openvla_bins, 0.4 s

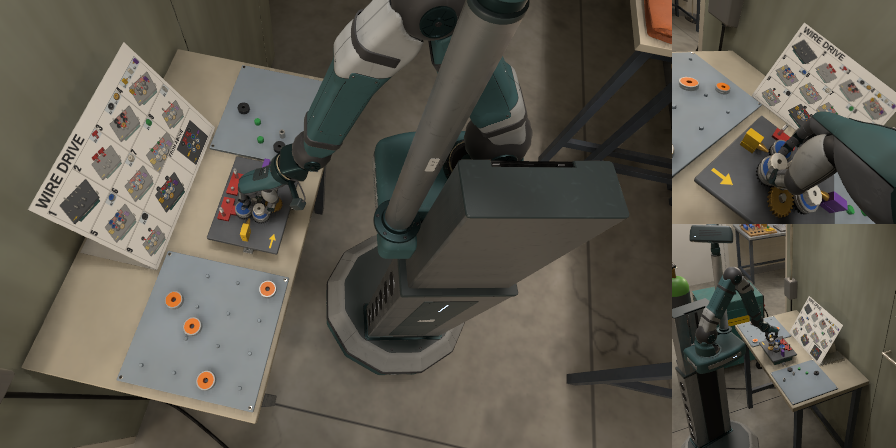R -174 -37 947, -8 53 85, -98 -18 3, 11, tips 16 28 124, 15 65 125, 7 44 68. Base. Camera 1827, 5 -39 -92

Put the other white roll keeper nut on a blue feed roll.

128 130 132 128 128 128 39 127 124 128 128 133 129 128 128 128 128 128 128
